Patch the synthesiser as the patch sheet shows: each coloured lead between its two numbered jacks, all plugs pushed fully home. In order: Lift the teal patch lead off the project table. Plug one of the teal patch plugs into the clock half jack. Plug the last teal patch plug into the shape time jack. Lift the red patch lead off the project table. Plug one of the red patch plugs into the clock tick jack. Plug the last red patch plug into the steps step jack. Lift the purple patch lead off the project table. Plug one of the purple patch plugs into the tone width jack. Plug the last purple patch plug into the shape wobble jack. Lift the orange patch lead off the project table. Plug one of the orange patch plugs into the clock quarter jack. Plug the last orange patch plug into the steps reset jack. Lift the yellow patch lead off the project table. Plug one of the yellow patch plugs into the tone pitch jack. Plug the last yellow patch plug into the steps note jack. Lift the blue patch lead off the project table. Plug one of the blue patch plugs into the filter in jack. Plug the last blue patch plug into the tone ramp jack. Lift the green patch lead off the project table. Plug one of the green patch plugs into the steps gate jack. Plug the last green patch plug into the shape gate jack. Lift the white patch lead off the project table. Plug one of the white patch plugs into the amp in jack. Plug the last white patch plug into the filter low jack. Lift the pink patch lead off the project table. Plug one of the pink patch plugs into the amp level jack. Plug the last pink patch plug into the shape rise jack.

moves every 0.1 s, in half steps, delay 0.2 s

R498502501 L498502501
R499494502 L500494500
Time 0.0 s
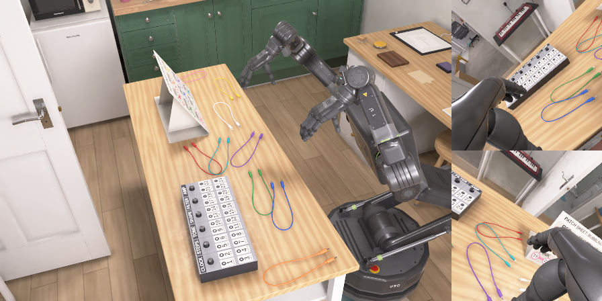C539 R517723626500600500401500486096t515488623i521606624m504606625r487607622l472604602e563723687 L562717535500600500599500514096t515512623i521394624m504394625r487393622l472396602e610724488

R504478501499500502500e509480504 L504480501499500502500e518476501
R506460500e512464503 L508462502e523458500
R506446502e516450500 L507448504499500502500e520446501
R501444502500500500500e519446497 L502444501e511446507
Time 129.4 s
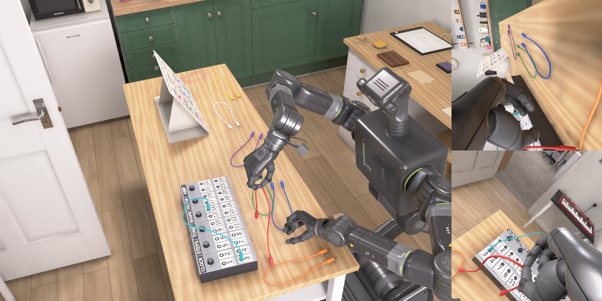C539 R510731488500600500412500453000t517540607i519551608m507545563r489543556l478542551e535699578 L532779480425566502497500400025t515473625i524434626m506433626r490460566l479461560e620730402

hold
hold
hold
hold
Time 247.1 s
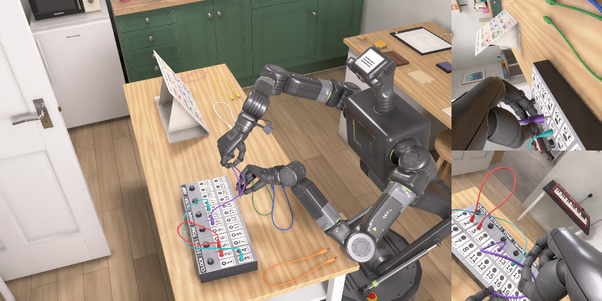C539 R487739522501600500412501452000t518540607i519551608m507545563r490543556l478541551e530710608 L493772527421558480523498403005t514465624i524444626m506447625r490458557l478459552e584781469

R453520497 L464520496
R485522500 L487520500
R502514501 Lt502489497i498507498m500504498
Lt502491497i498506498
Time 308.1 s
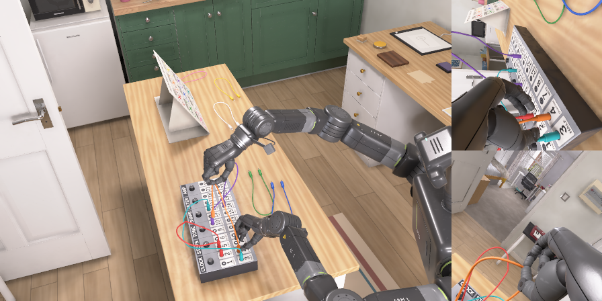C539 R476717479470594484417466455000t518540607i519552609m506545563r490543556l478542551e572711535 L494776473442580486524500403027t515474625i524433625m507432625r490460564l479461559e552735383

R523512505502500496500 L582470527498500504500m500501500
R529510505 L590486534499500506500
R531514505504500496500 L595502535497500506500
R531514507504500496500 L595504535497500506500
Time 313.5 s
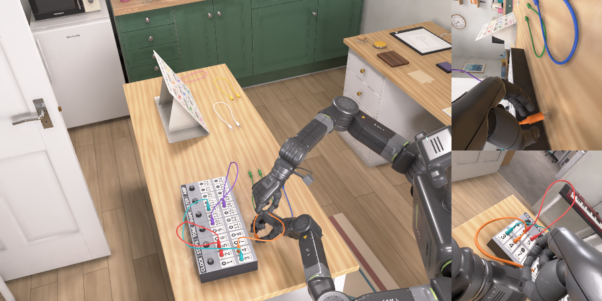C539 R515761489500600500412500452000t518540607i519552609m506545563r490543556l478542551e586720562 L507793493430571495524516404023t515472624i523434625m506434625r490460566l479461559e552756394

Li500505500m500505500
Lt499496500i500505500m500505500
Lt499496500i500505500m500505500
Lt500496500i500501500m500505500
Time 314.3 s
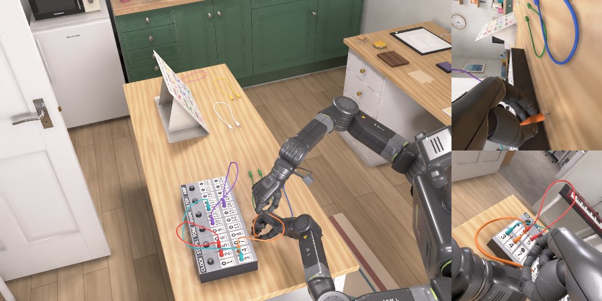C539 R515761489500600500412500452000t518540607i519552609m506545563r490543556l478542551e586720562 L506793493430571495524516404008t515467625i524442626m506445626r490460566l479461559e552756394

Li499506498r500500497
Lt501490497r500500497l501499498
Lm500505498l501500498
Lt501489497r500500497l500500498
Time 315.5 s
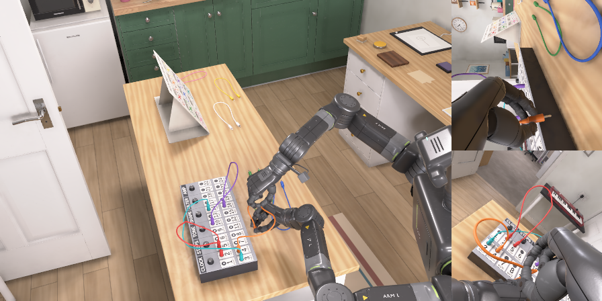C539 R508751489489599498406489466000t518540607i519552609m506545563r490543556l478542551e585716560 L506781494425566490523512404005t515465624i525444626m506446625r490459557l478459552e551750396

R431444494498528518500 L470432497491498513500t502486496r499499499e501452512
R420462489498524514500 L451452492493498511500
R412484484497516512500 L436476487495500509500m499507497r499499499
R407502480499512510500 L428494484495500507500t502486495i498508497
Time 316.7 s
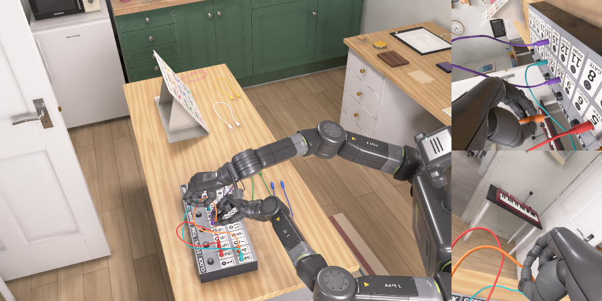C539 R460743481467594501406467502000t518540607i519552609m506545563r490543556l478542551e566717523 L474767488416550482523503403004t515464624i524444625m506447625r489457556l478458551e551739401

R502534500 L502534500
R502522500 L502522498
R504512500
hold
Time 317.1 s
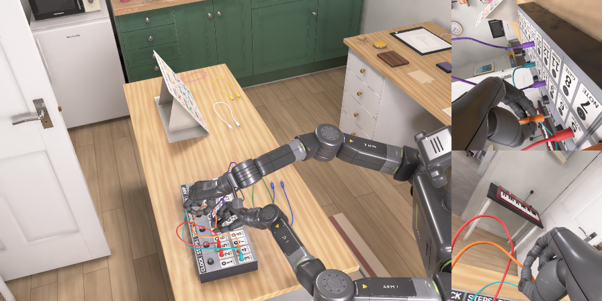C539 R459751481466594501406466502000t518540607i519552609m506545563r490543556l478542551e565721524 L473776488416550482523504403004t515464624i524444625m506447625r489457556l478458551e551743402

hold
hold
R502500498 L502502500
R502504498 L502502498504500498500
R502508498 L502504498507500495500
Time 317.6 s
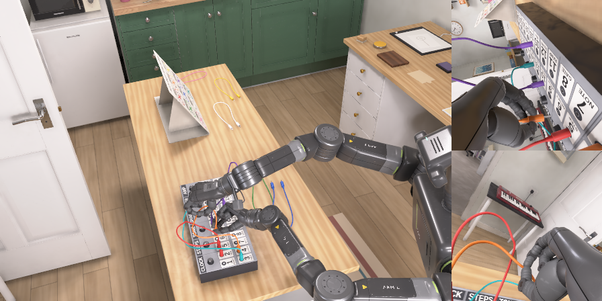C539 R459752482466594501406466502000t518540607i519552609m506545563r490543556l478542551e565721524 L474776488415550482523504403004t515464624i524444625m506447625r489457556l478458551e551744402

R502512498 L502504496511500493500
R504512498 L502506498513500492500
R504512498 L502506496511500493500
R502512500 L502508496509500495500
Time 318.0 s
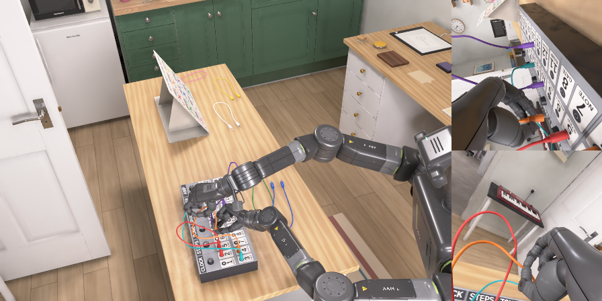C539 R459753481466594501406466502000t518540607i519552609m506545563r490543556l478542551e565722524 L473777488417554484523507403004t515464624i524444625m506447625r489457556l478458551e551745401

R502514500 L500508498508500497500
R504514498 L502512498504500498500
R504512498 L502512500
R504512500 L502512500
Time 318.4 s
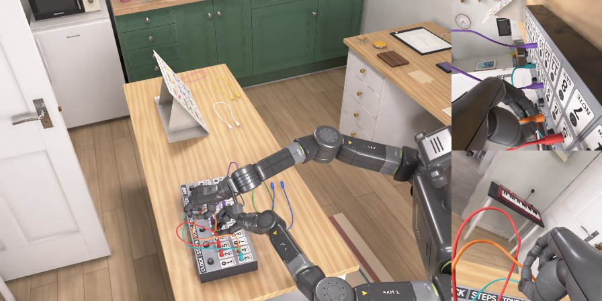C539 R459755481466594501406466502000t518540607i519552609m506545563r490543556l478542551e565723524 L473778487419558488524514404004t515464624i524444625m506447625r489457556l478458551e551747399

R502512500e499498494 L502512500
R502512500e499498494 L502512498
R502508498 L502514498
hold
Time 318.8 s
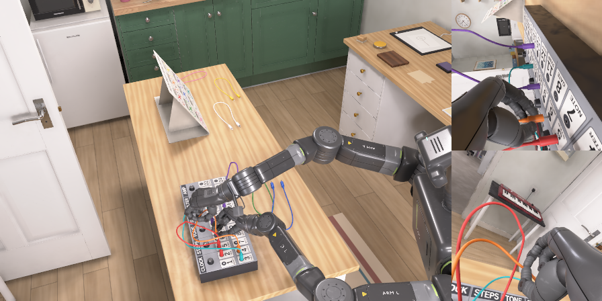C539 R459758481466594501406466502000t518540607i519552609m506545563r490543556l478542551e565723524 L473780487419558489524514404004t514464624i524444625m506446625r489457556l478458551e551749399

hold
hold
R504500500
hold
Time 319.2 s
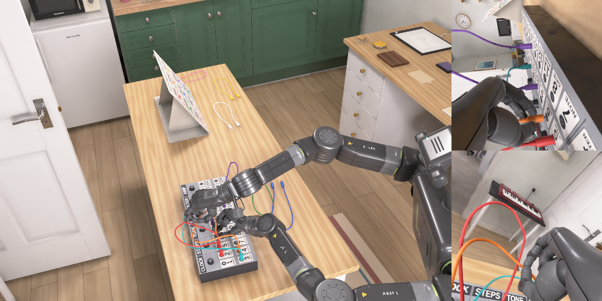C539 R459759481466594501406466502000t518540607i519552609m506545563r490543556l478542551e565724524 L473781487419558489523514404004t514464624i524444625m506446625r489457556l478458551e551749399

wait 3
L502504498t502491498i499505499m500504498
L502502498t500498500i500501500m500501500
L502500498497500494500t500501500i500499500m500499500
L500498498497500488500t500501500i500499500m500499500
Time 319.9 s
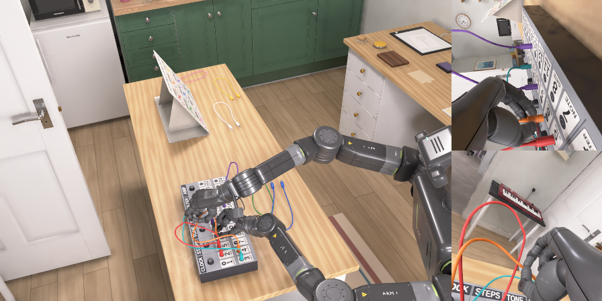C539 R459759481466594501406466502000t518540607i519552609m506545563r490543556l478542551e565724525 L473781487419558489523514404004t514464624i524444626m506446625r489457556l478458551e551749399

L498492500495500478500t500502499i500498499m500498499
L496488500492502469500t500502500i500498500m500497500
L496484500492502463500t500503500i500496500m500496500
L498484500492502465500t500502500i500497500
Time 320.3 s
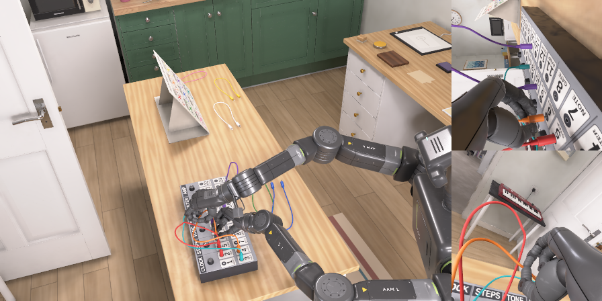C539 R459759481466594501406466502000t518540607i519552609m506545563r490543556l478542551e565724525 L473780487429569487525507403009t514466624i525441625m506444625r489458556l478458551e551743402

L502490502495502476500t501500500m500496500r500501502l500501502
L502496500499502490500i499499500r500501505l501503503
Lt501500500i499500500r501503507l501502505
Lm501499500r501501509l500501503
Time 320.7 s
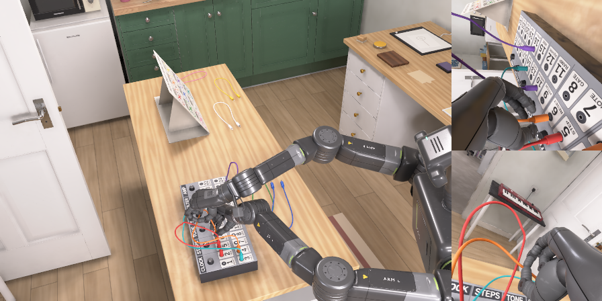C539 R459759481466594501406466502000t518540607i519552609m506545563r490543556l478542551e565724525 L473778488442580485524499403014t514468624i525438625m506440625r490458557l478459552e552739408

L504500500r500500508l500500502
Lr500500507l500500502
Lr500499505
hold
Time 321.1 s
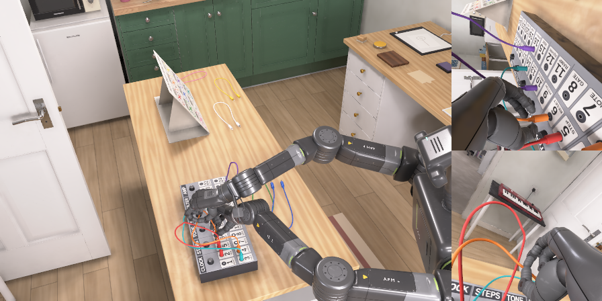C539 R459759481466594501406466502000t518540607i519552609m506545563r490543556l478542551e565724525 L473778488442580485524500403015t515468624i524438625m506438625r490460567l478461556e552739408

Lr500500501l500500502
Lr500500498
hold
Lr500500496l501500501
hold
Lt500496501i500505500m500505500
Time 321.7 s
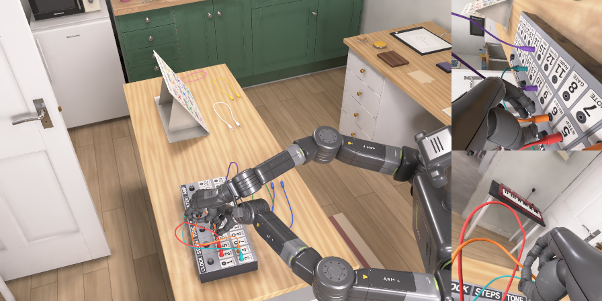C539 R459759481466594501406466502000t518540607i519552609m506545563r490543556l478542551e565724525 L473778488442580485524500403015t515468624i524438625m507438625r490460569l478461559e552739408

hold
Lt500496500i500506500m500506500
Lt500494500i500506500m500506500
L502500500t500494500i500506500m500506500
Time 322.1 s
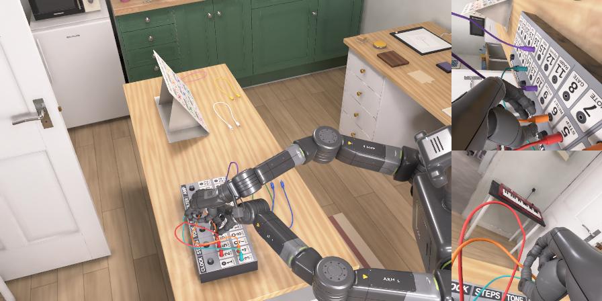C539 R459759481466594501406466502000t518540607i519552609m506545563r490543556l478542551e565724525 L473778488442580485524500403009t515466625i524442626m507442626r490460566l479461560e552739409

Lt500499500i500501500m500506500
Li499500499m500506500
Lt501491498i499506498m500502499
Lt502482495i498511497m499505497r500500498l500500498
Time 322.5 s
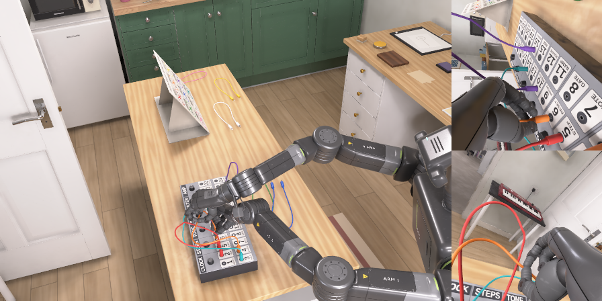C539 R459759481466594501406466502000t518540607i519552609m506545563r490543556l478542551e565724525 L473778488442580485524500403002t514464626i525445627m507448626r490460566l479461560e552739409

Lt502479493i498512496m499505495r500500497
L504502498t502480493m499506496l501500497
L504506496i496512496r500500497l501500497
L503508494r500500497
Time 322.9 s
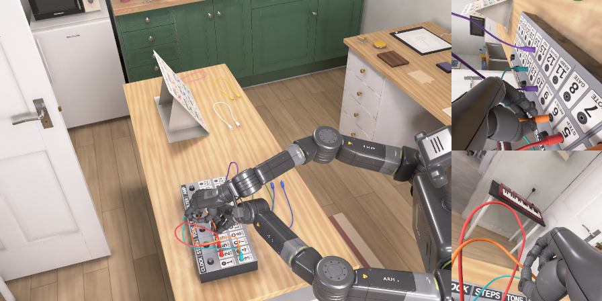C539 R459759481466594501406466502000t518540607i519552609m506545563r490543556l478542551e565724525 L473778488442580485524500403000t514461625i525445627m506451625r490460565l479461558e552739409

L503512494t503480493l500500498
L503518492500500500500t503478492i496514495m499506497r499500497l500500498
L501524492t503476490i496515494m499507496l500500498
L499528492t504476490i496516494m499508496r500500497l500499498
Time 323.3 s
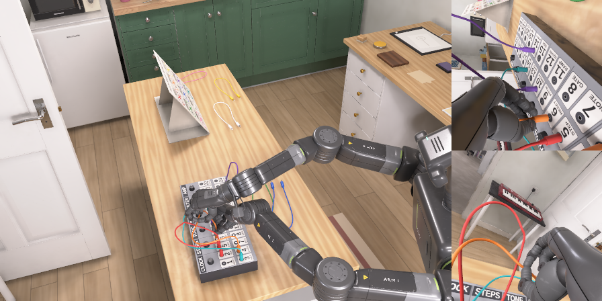C539 R459759481466594501406466502000t518540607i519552609m506545563r490543556l478542551e565724525 L473778488441580486523500403000t514460625i525444627m506451624r491460561l479461555e551740408

L499532494r500499497l500499498
L499536492
L497540492
L497540492r500499499l500499499
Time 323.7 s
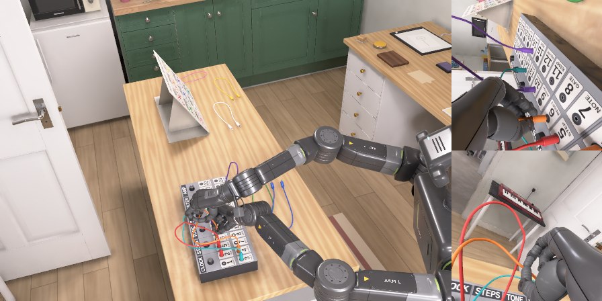C539 R459759481466594501406466502000t518540607i519552609m506545563r490543556l478542551e565724524 L474779488441579487523501403000t510459624i525444627m504452624r490460559l479460553e551741407

hold
L497538492
Lr499499499l500499499
hold
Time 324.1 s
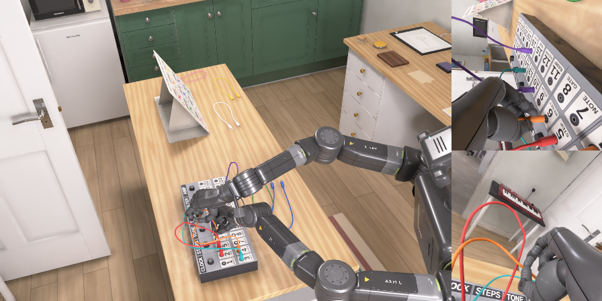C539 R459759481466594501406466502000t518540607i519552609m506545563r490543556l478542551e564724524 L474780488440579487523502403000t508458624i525445627m503450625r490458557l478459551e551742407

hold
L497534490
L497534488
L496534486
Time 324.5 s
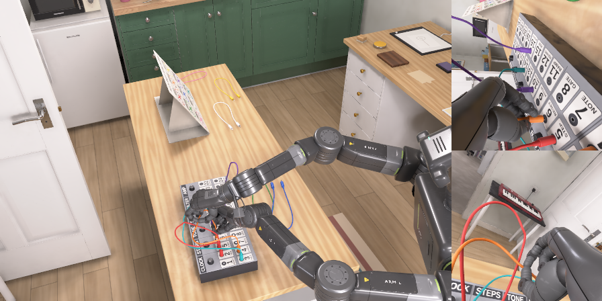C539 R459759481466594501406466502000t518540607i519552609m506545563r490543556l478542551e564724524 L474781488440579487523502403000t506457623i525446627m503450625r490458556l478458551e551742407

hold
hold
hold
hold
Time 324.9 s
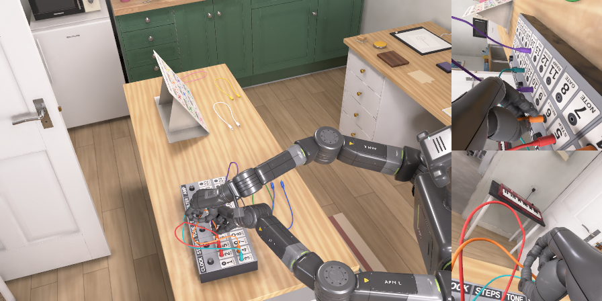C539 R459759481466594501406466502000t518540607i519552609m506545563r490543556l478542551e564724524 L474781488440579488523502403000t506457623i525446627m503449626r489458556l478458551e551742407

L496532486
L496532484
L494532485
L494532485
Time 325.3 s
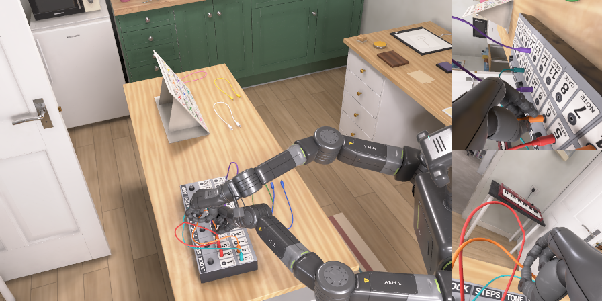C539 R459759481466594501406466502000t518540607i519552609m506545563r490543556l478542551e564724524 L474781487440579488523502403000t506457623i525446627m503449626r489458556l478458551e551742406

hold
L494526487t511479492r500499499
hold
hold
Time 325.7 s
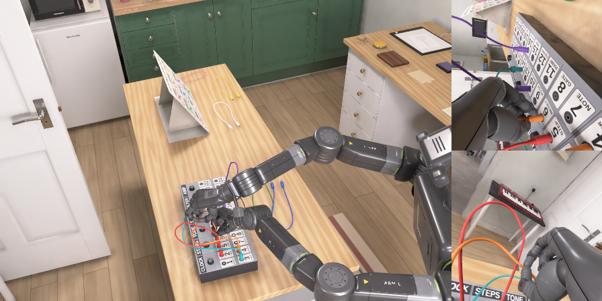C539 R459759481466594501406466502000t518540607i519552609m506545563r490543556l478542551e565724524 L474782487441580488523502403000t506457623i525445627m503449626r489458556l478458551e551742406

Rt503518487i504483486m500500501r500500501l500500501 L494514487t511482493i496513495m502509494r500500501l500501501
R500504498t500503498i500499496m500500502r500499502 L494504487t510495498i498503497m502500497r500500503l501501504e500488498
Rt498482503i497520502m500499506r500498505l501499504 L494502487t509510501i500492500m502489499r500502507l501502507
Rt498474503i497525502m500499506r500498509l501498505 L497500488t507516501i500492498m501485500l501502505
Rt498474503i496526502m500499505 L503494492t507518502i500490499m501485500r500501505l500501502
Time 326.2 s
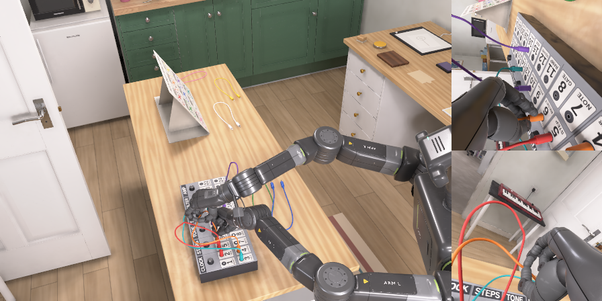C539 R459759481466594501406466502000t518540607i519553609m506545563r490543557l478542552e564724524 L474782487441580487523501403000t507457623i526444627m505448626r490457557l478459552e551742406

R506502497t499485501i498514500m500500506 L510486497t502510501i498495498m501490501r500500504l500500502
R508500499t499495499i499505500m500500505l500500502 L518480498t501508501i497497499m501497500r500500504l500500502
R508498497m500500504 L526476499t500508501i498501500m500501500
R508494497t500500499l500500502 L543474503t499506501r500501501
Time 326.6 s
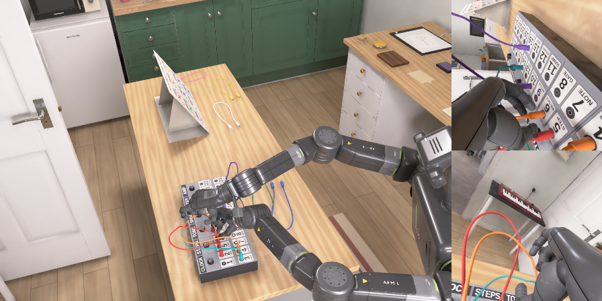C539 R459759481466594501406466502032t515514610i515580610m506544570r490541565l478540556e565724525 L474780486442580486523500403021t516468624i525433625m506432625r490459564l478460557e551740405

R508492497 L557470510t499501500l501500501
R508488499 L566470511t499498500m500501500
R508486499l501499501 L566470511
R510486501 L566470513t500498500e503470492
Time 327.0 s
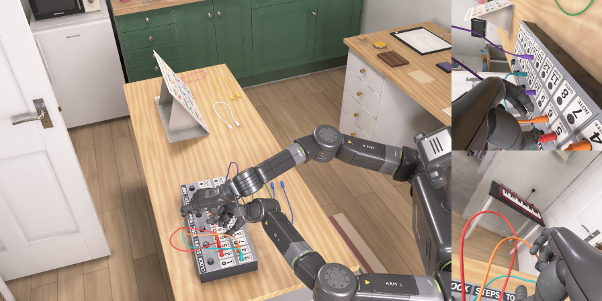C539 R460757481466594501406466502034t515513609i515580611m506544574r490541566l478540559e565723526 L483774487441580486524500403027t515476625i523433625m506433625r490460566l479461559e551735400

R512486501 L562472511
R524474499499500494500 L543482507t500499500
R536460498499500488500 L520492502
R544452495500500484500 L506500499
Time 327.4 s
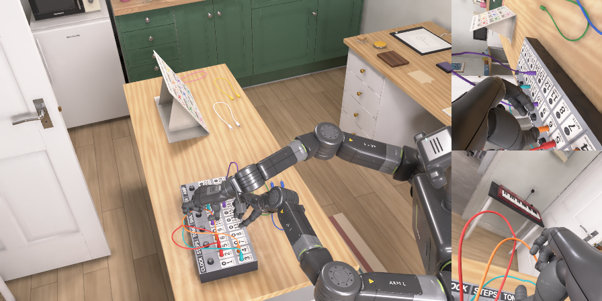C539 R462754481466594501406466502034t515513609i515580611m506544574r490541566l479539559e566721527 L495768490441580486523500403025t515473625i523433625m506434625r490460566l479461559e551730399

R546452495500500482500
R548452496500500482500e512462497
R552452498500500482500
R558452497500500480500
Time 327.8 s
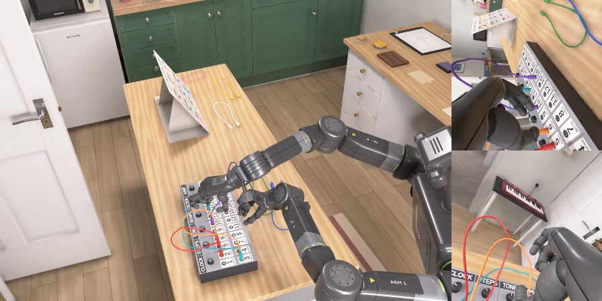C539 R470745481476597501403475502034t515513609i515580611m506544574r490541566l479539559e568715528 L497767490441580486524500403024t515473625i523433625m506434625r490460566l479461559e551730398

R562462497499500476500
R560458497499500476500
R558452495499500478500
R546442497498500486500
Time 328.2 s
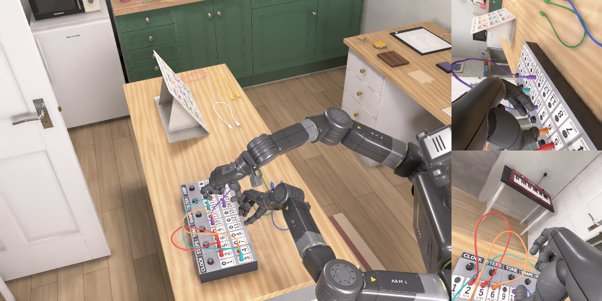C539 R482735481490599501401490502034t515513609i515580611m506544574r490541566l479539559e571708529 L497767490442580486524500403024t515473625i523433625m506434625r490460566l479461559e552729399

R532436496
R518456498500500498500
hold
hold
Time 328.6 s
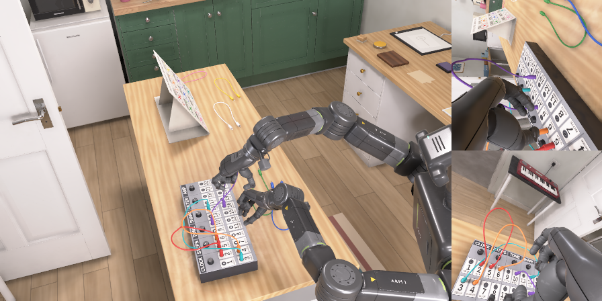C539 R491724480500600500400500502034t515513609i515580611m506544574r490541566l479539559e574702528 L497767490441580486524500403024t515473625i523433625m506434625r490460566l479461559e552729399

hold
hold
hold
L504500498
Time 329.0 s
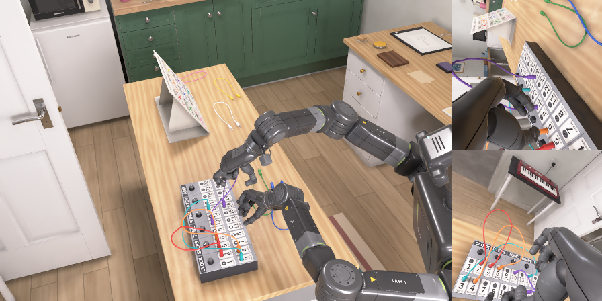C539 R492722480500600500400500502034t515513609i515580611m506544574r490541566l479539559e574701527 L497767490442580486524500403024t515473625i523433625m506434625r490460566l479461559e552729399

L504500498
hold
hold
R511508523500498500500t501506497i501494497e511498523 L510498485500504500500
R520514550500496500500t502512497i502489497 L516494466500506502500
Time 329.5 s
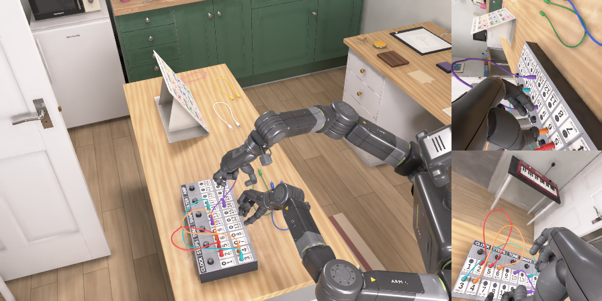C539 R492722480500600500400500502034t515513609i515580611m506544574r490541566l479539559e574701527 L497767490441580486524500403024t515473625i523433625m506434625r490460566l479461559e552729398

R527520581498494500500t502512498i502489498 L522490449500510502500
R533524593498492500500t501511499i501491499 L525488441500512502500
R536528601498492500500 L529490434500512500500
R536528599498492500500t500504500i500495500e544528586 L529490434500512500500
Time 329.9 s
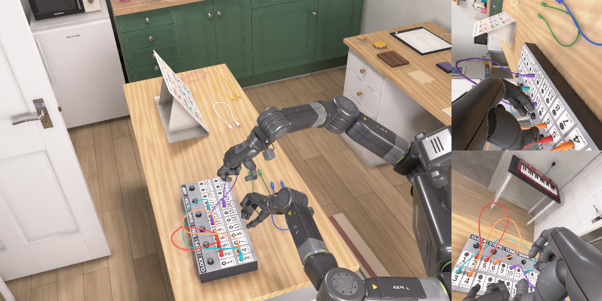C539 R495724492500600499400500499018t517524607i517570608m506544574r490541566l479539559e579704543 L501765483440579489518500402024t515473625i523433625m506434625r490460566l479461559e552729387

R536528599498492498500t500500501i500499500e545526575 L528488432500512500500
R536528601498492498500t500498499i501493498m500500499r500500499l500500499e548528571 L528488432500514502500
R533526597498492500500t500497500i500498500m500499500r500499500l500500501 L527488435500514502500
R534528599498492500500t500501499i500499500m500500501l500500501 L526490433500512500500
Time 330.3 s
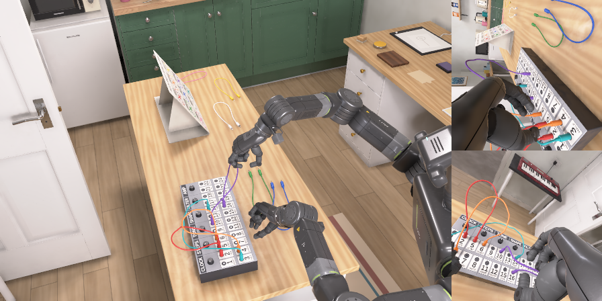C539 R501730511500600498400500494010t517529607i517565608m506544574r490541566l479539559e586709557 L506763471439579494511501401024t515473625i523433625m506434625r490460566l479461559e555729374

R536528601498492498500t501509497i501494497m500500499r500500499l500500499 L526490433500512500500e530496432
R536526601498492498500t500502500i500501500m500501500r500500501l501500500 L527490435498512500500e534494432
R536526601498492500500t500502499i500498499r500501500 L528488432498512502500e537498435
R534526599498492500500t500497502i499504502m500500501r500500501l500500501 L529488434500512502500e539504437
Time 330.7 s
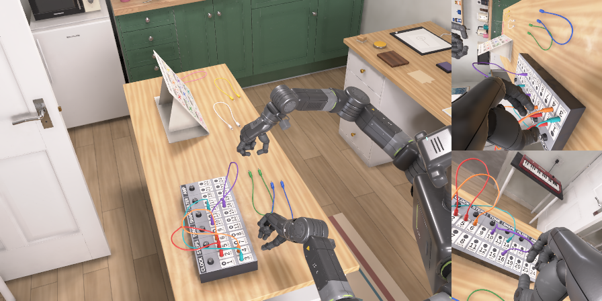C539 R508735532500600496401500488008t517530606i518562607m506543574r490540566l478539560e596716570 L512760458437578500501501400024t515473625i523433625m506434625r490460566l479461559e560729359

R533528597498492500500t500499501 L527490435500512500500e541506439
R533528597498492500500 L524490433500512500500e544506443
R533526597500492500500 L526490433500512500500
R533526595500492498500 L527490437500512500500
